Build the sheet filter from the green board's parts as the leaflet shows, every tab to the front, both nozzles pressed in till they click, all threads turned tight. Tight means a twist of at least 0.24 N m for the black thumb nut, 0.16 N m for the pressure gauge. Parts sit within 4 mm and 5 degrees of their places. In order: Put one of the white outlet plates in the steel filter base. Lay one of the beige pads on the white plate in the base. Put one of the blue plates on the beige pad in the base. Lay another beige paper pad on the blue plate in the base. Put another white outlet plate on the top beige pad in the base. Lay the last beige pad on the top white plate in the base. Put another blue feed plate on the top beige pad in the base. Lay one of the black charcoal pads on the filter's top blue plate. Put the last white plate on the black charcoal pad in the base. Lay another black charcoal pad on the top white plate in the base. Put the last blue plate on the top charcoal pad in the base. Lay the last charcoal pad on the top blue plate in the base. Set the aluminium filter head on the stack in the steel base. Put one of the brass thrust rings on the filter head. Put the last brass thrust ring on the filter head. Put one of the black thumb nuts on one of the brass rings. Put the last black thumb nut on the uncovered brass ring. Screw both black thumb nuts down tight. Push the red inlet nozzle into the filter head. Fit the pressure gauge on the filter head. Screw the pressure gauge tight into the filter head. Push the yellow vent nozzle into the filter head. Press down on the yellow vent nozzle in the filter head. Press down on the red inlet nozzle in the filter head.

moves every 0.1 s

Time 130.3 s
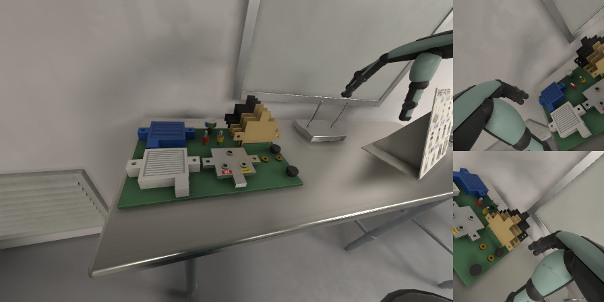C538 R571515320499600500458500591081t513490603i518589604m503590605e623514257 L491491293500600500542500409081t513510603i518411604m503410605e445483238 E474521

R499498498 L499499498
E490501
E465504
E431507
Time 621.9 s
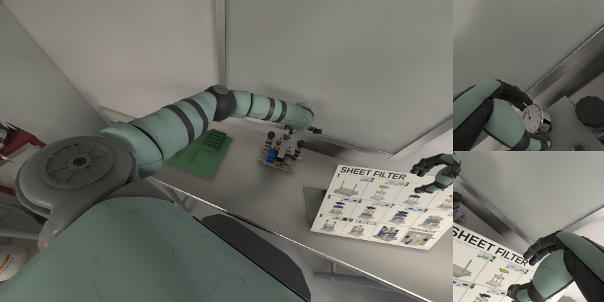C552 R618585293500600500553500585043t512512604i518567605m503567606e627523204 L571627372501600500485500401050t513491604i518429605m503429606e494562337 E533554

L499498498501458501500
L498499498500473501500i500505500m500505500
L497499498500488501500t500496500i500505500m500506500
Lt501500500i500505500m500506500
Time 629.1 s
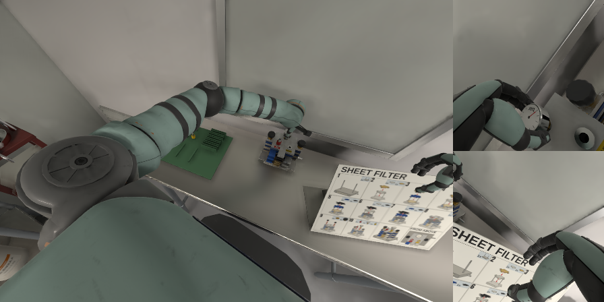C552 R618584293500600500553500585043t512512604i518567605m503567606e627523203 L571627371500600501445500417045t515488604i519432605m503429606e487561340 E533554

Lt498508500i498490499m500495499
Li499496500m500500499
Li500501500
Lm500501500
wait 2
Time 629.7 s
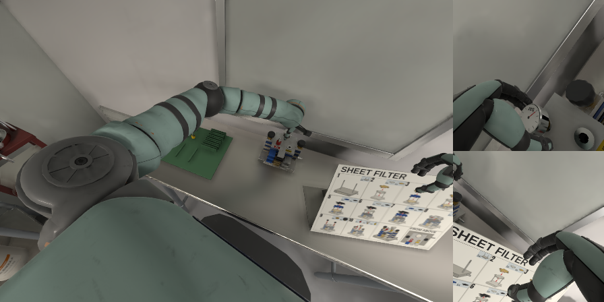C552 R618584293500600500553500585043t512512604i518567605m503567606e627523203 L571627371500600501445500417054t513494604i518427605m503427605e487561340 E533554

L498493500
L497487500
L490480501
L480476503500499500500t499497500i500503500m500503500e481483510
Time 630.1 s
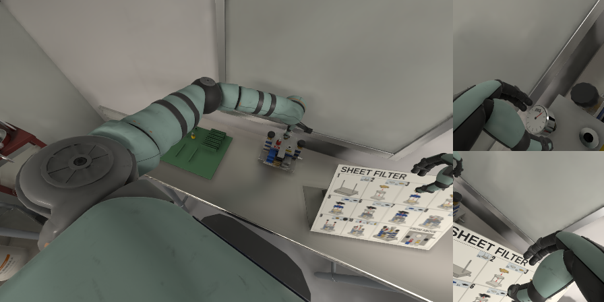C552 R618584293500600500553500585043t512512604i518567605m503567606e627523203 L570624371500600501445501417054t513494604i518428605m503427605e484559342 E533554

L465485506499497500500t499491500i500508500m500508500e470485513
L453497509499497500500t500497500i500502500m500501500
L448505511500497500500t501487499i500507499m500504499
L448506511500496500500t500497500i500504500m500504500
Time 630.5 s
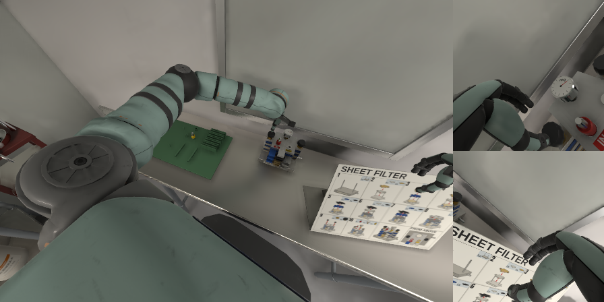C552 R618584293500600500553500585043t512512604i518567605m503567606e627523203 L552620375500600501448501414043t513488604i518433605m503431605e468554347 E533554

L448508510499496500500t500496500i500505500
L448510510499496501500t500499500i500503500m500504500
L449510510499496501500t500496500i500503500m500501500
L449510510500497500500t501484497i500510498m500505499e463495497
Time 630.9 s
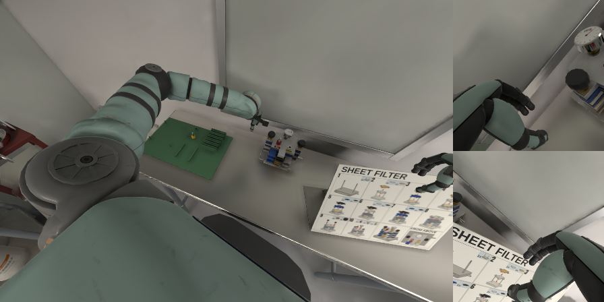C552 R618584293500600500553500585043t512512604i518567605m503567606e627523203 L530624380500600500453500411033t513483604i518438605m504436605e449554348 E533554

L449510510500497500500t500498500i500501500m500501500e464495495
L450510510500496500500t500503500i500498500m500501500
L450511509499496501500t499508501i500495501
L450511509499496501500
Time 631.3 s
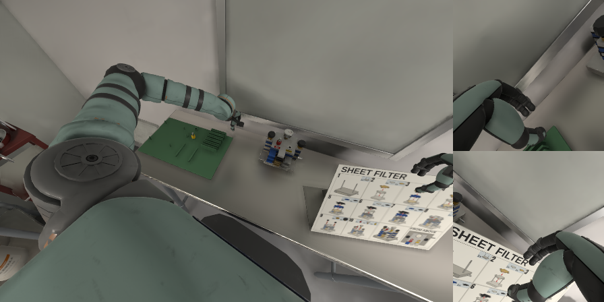C552 R618584293500600500553500585043t512512604i518567605m503567606e628523203 L508629384500600500458500409030t513481604i518439605m504438605e433553345 E533554

L450511510500497500500
L450511510500497500500
L451512509500496500500
L451512509500496500500e479496489
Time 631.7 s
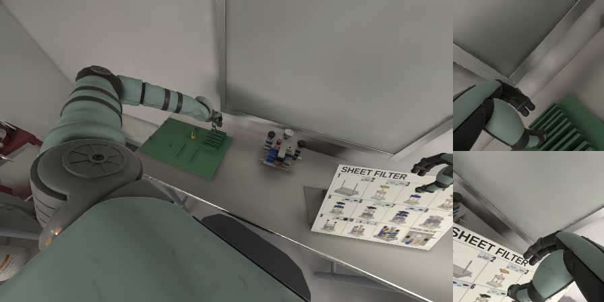C552 R618584293500600500553500585043t512512604i518567605m503567606e628523203 L486635389500600500463500407032t513483604i518439605m504438605e420552339 E533554

L451513509500497500500e482495490
L451513509500497500500
L451514510500496501500
R500498499 L454514509500496501500
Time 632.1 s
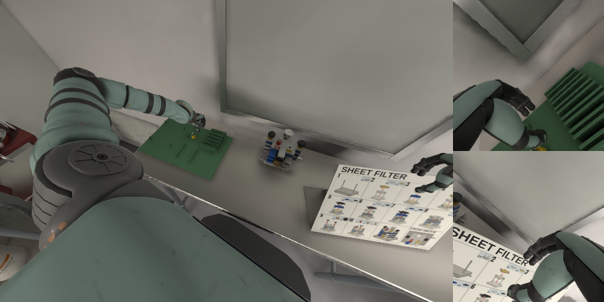C552 R618584293500600500553500585043t512512604i518567605m503567606e628523204 L465642394500600500468500405032t513483604i518439605m504438605e413551335 E533554

L467512506501498500500
L481509503501499500500
L491504501
hold
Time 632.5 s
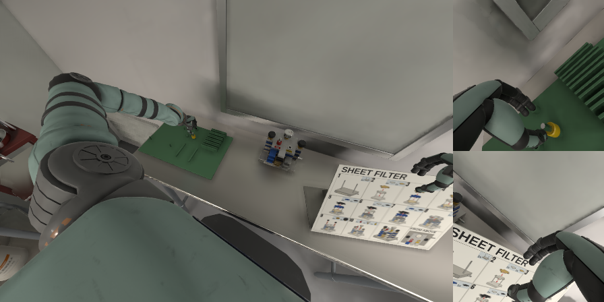C552 R618584293500600500553500585043t512512604i518567605m503567606e628523204 L455646396500600500470500405032t513483604i518439605m504438605e411553333 E533554

hold
hold
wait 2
L501498499
hold
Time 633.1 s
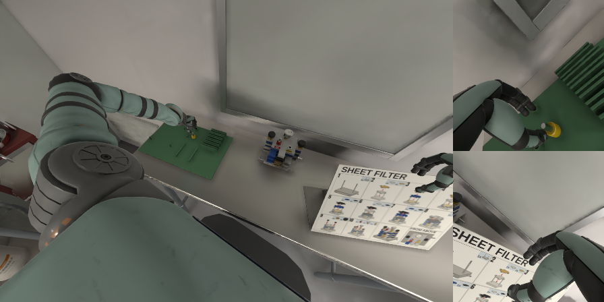C552 R618584293500600500553500585043t512512604i518567605m503567606e628523204 L455646396500600500470500405032t513483604i518439605m504438605e411553333 E533554

hold
hold
L500504498500499500500
L499510497
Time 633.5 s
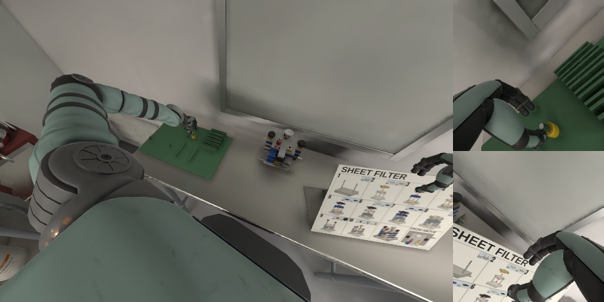C552 R618584293500600500553500585043t512512604i518567605m503567606e628523204 L455648396500600500471500404032t513483604i518439605m504438605e411553333 E533554

L498514497
L499515499
L500516499
L500516499
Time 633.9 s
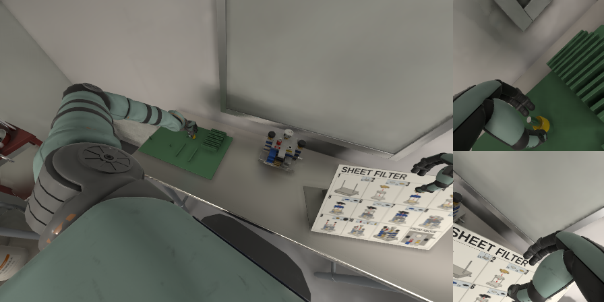C552 R618584293500600500553500585043t512512604i518567605m503567606e628523204 L455656395500600500471500404032t513483604i518439605m504438605e412559334 E533554

L500512499
L500506499
L500502498500500500500
L500499499
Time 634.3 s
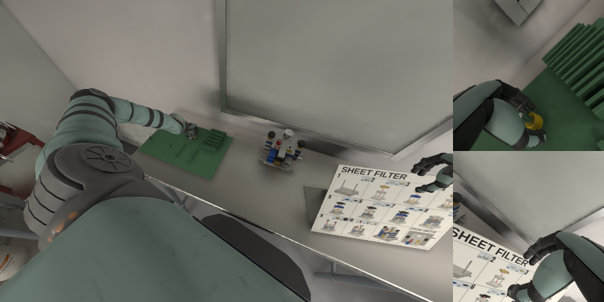C552 R618584293500600500553500585043t512512604i518567605m503567606e628523204 L454659395500600500471500404032t513483604i518439605m504438605e413563334 E533554

hold
Lt500497500i500502500m500502500
Lt500495500i500505500m500504500
hold
Lt500496500i500505500m500504500
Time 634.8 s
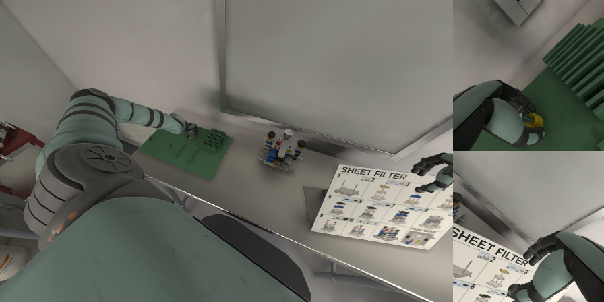C552 R618584293500600500553500585043t512512604i518567605m503567606e628523204 L455659395500600500471500404024t513479604i518443605m504442605e413563334 E533554

Lt500497500i500505500m500504500
Lt500497500i500505500m500504500
Lt500497500i500505500m500504500
Lt500501500i500505500m500504500
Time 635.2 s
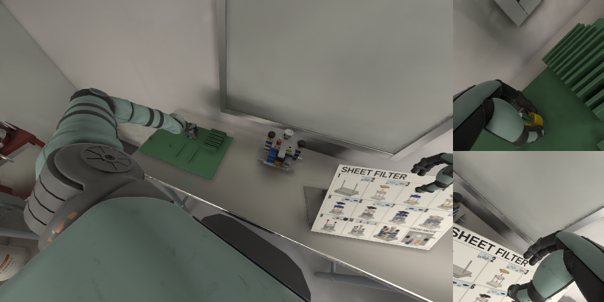C552 R618584293500600500553500585043t512512604i518567605m503567606e628523204 L454659396500600500471500404017t513477604i518447606m504446605e413563334 E533554

Li500500499m500504500
Li500499499m500504500
Lm500504500
Lt500497500i500501500m500499500
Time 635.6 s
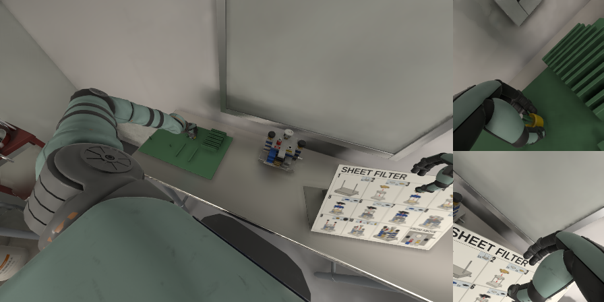C552 R618584293500600500553500585043t512512604i518567605m503567606e628523204 L454659396500600500471500404018t513479604i518447605m504449605e413563334 E533554

Lt500493498i500504499m500501499
hold
hold
Lt501493499i499504499m500503499
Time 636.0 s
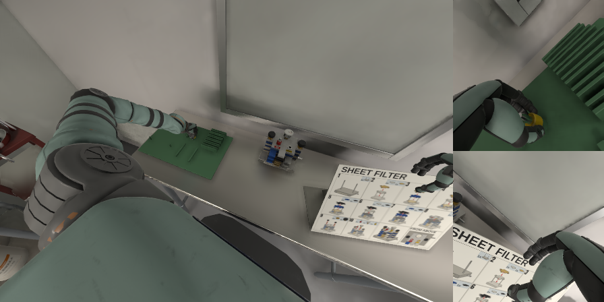C552 R618584293500600500553500585043t512512604i518567605m503567606e628523204 L454659396500600500471500404015t513477604i518449605m503449605e413563334 E533554

Lt501492499i499505499
hold
Lm500504498
L500497499t500492498i500506499
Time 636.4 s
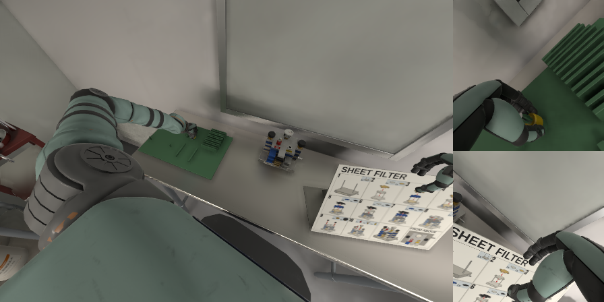C552 R618584293500600500553500585043t512512604i518567605m503567606e628523204 L455659396500600500471500404015t513476604i517449605m503449605e413563334 E533554

L500493499
L500487498
L500475498
L501464499
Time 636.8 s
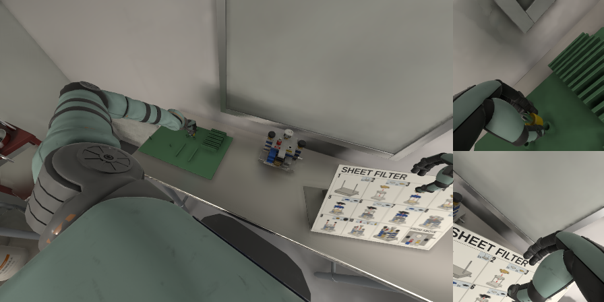C552 R618584293500600500553500585043t512512604i518567605m503567606e628523203 L455651395500600500471500404014t513476604i518449605m503449605e412558333 E533554

L506456499499500499500e496465500
L511452498t500489497i500506497
L520453498499501498500t500488497i499507497
L530458498498501497500t501487496m501504499
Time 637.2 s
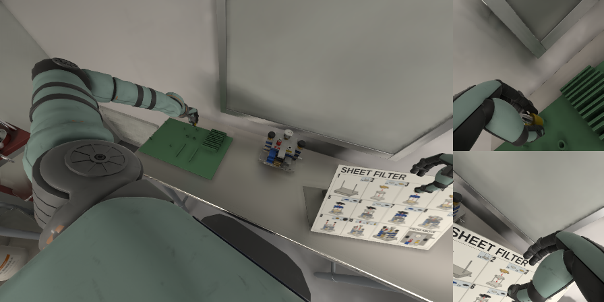C552 R618584293500600500553500585043t512512604i518567605m503567606e628523204 L462632395502600499470500405014t512476604i518450605m503449605e410545333 E533554

L538465498497502497500
L543472497497503497500
L546476496498503497500t501490497i500506498
L547480494498503497500t500493498i500505498
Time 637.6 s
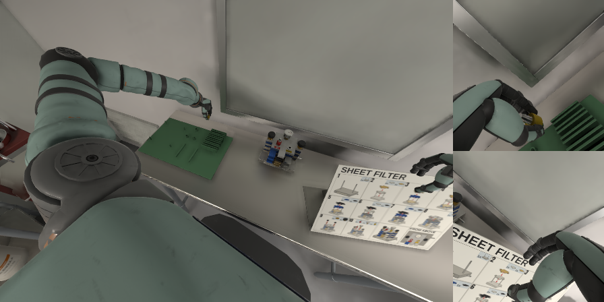C552 R618584293500600500553500585043t512512604i518567605m503567606e628523204 L481620394507600495467498406014t512476604i517449605m504449605e415541336 E533554

L548483493498503497500
L548485492498503497500m500504498
L549486490498504498500t501491498e529500514
L549488489499504498500e530499513
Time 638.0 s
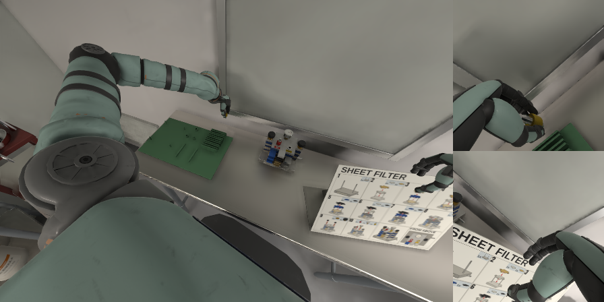C552 R618584293500600500553500585043t512512604i518567605m503567606e628523204 L503614391509599492461496408015t512477604i518450604m504449605e426541342 E533554

L549489488499504498500t501490498i500505499
L548489486499505499500t501489498i500506499
L547491484500505499500t500491498i500505499m500503499
L547492483500505499500
